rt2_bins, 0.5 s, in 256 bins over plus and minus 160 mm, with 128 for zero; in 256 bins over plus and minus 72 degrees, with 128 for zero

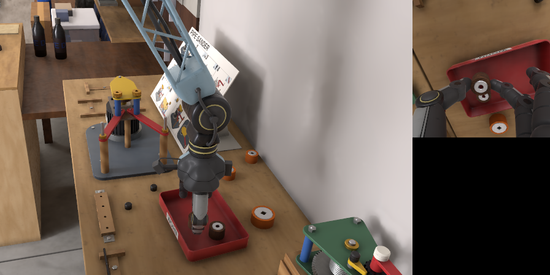R 450 -443 906, 0 0 -100, 82 58 0, 31, tips 0 -29 175, 30 94 177, 0 25 178, -30 95 176. Camera -220 -833 1572, 75 43 -51, 53 -84 7

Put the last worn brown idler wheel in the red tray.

0 129 127 103 128 128 128 227 128 128 128 128 128 128 128 128 128 128 128 128
